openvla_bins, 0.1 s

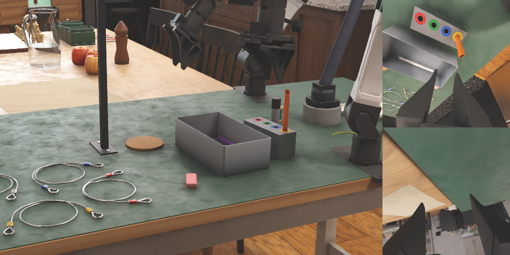R -31 -185 1853, -59 81 0, 32 24 -92, 75. L 182 -112 1391, -12 98 18, 72 21 -66, 30. Camera 505, 2 -95 -31

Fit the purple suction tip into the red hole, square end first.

128 128 128 128 128 128 255 124 130 129 131 116 121 101
